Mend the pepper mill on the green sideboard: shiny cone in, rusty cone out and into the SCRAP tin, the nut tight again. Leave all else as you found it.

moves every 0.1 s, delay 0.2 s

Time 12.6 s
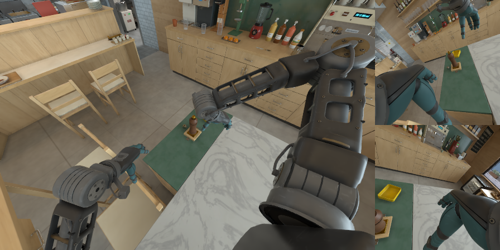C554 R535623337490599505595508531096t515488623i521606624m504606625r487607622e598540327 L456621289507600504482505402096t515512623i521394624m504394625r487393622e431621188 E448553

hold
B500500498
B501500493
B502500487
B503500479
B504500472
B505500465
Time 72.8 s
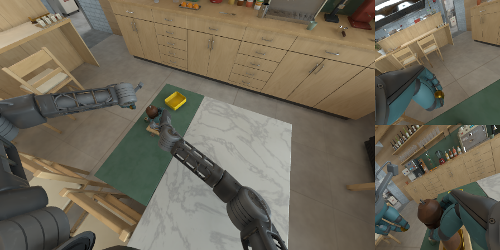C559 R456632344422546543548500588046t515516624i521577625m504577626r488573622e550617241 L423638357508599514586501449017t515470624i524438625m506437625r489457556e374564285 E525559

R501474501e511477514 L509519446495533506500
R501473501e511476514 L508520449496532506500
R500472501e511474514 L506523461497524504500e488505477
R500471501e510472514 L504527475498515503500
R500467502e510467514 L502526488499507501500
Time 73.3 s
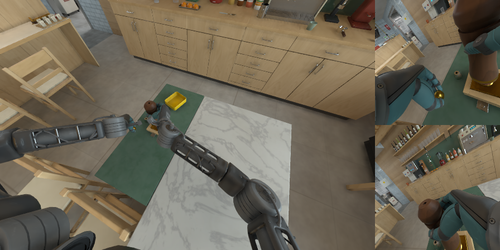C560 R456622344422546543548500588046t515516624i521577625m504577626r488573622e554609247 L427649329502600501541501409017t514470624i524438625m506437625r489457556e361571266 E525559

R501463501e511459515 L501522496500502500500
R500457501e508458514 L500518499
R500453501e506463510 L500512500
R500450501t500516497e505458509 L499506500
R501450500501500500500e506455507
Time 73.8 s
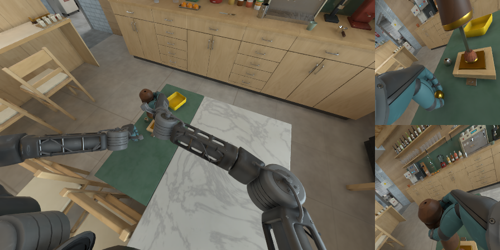C559 R456604344422546543548500588046t515516624i521577625m504577626r488573622e559590254 L428661324500600500532500405017t514470624i524438625m506437625r489457556e361572266 E525559

R506453496e511456503
R512459490e517465499
R523474483e529479494
R531490477e536500490 Le499501499
R534498473 L501500500
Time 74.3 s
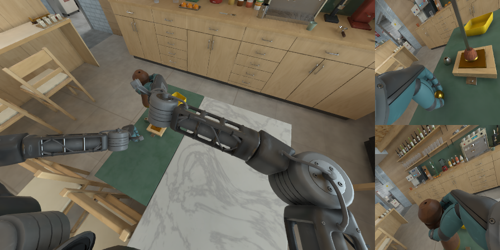C559 R458582342422545543548500588046t515516624i521577625m504577626r488573622e564569256 L428662324500600500532500405017t514470624i524438625m506437625r489457556e362572267 E525559

R534501472
R535502473e538506482
R535502473e539504479
R535503473e538502477
R535503472e536502475
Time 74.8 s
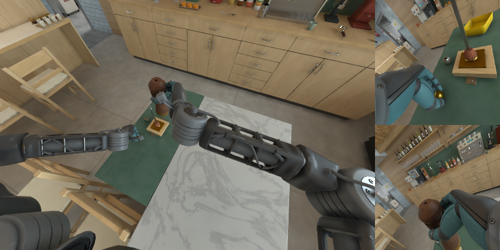C559 R478579327422546543548499588046t515516624i521577625m504577626r488573622e583571249 L428662324500600500532500405017t514470624i524438625m506437625r489457556e362572267 E525559

R535502472e536502472
R534501473e533501471 Lt502485496
R530502477e529502472
R525501480e523503475
R518501485e516501481
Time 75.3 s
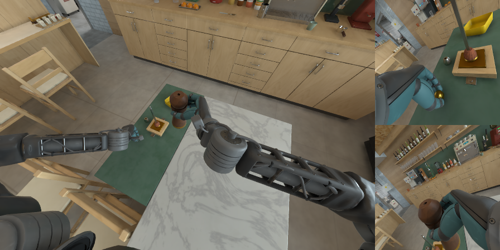C559 R496580313422545543548500588046t515516624i521577625m504577626r488573622e602571236 L428662324500600500533500405017t514470624i524438625m506437625r489457556e362571267 E525559

R512501491e511499487
R506500496
hold
R500500500
R500500500
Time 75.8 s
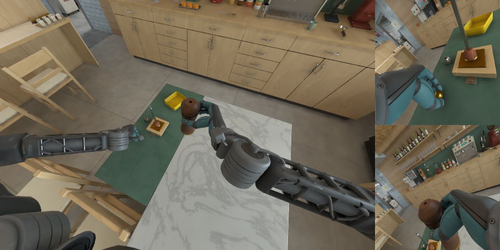C559 R503581307422546543548500588046t515516624i521577625m504577626r488573622e610572227 L428662324500600500533500405017t515470624i524438625m506437625r489457556e362572267 E525559

Lt501489497i499506498m500506497
Lt500496499i500502499m500502499
Lt500501500i500499500m500499500
Lt500503500i500497500m500497500
Lt500505500i500495500m500495500
Lt500514499i500486500m500486500r500502504
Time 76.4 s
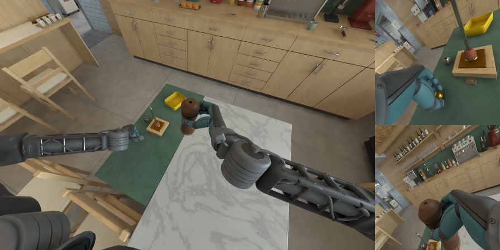C559 R503581307422546543548500588046t515516624i521577625m504577626r488573622e610572227 L428662324500600500533500405020t514471625i524438625m506436625r489457556e362572267 E525559

Lt501511499m500488500r500501505
Lt501507500m500492500r501501505
Lm500498500r501501506
hold
Lr500501504
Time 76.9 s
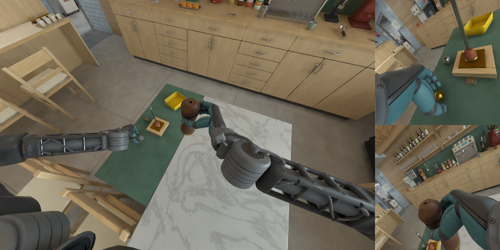C559 R503581307422546543548500588046t515516624i521577625m504577626r488573622e610572227 L428662324500600500533500405047t515484624i524423625m506422625r490458561e362572267 E525559

hold
L500498500
L500489500
Rt501516497m501494498r500498500 L500480500
L500477500
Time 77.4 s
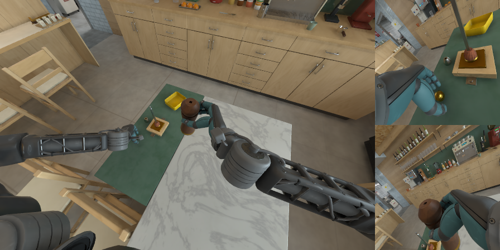C559 R503581307422546543548500588046t515516624i521577625m504577626r488573622e610572227 L428661324500600500533500405047t515484625i524423625m506422625r490460566e361572267 E525559

L500479500e496497492
L500487500e497496495
hold
hold
L500500501
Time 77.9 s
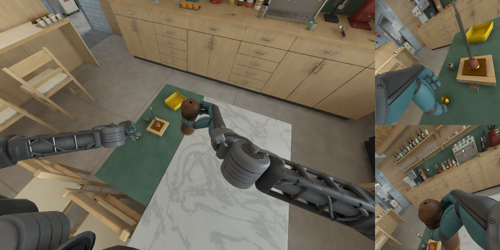C559 R503581307422546543548500588046t515516624i521577625m504577625r488573622e610572227 L428652324500600500533500405047t515484625i524423625m506422625r490460566e359571262 E525559

hold
Lt500502500i499496501m500505498
Lt500511501i497486502m499520487
Lt500521500i495478500m499528472
Rt502517498m500495499r500497499 Lt500524498i494478497m500527458
Lt500518498i494486497m501514465
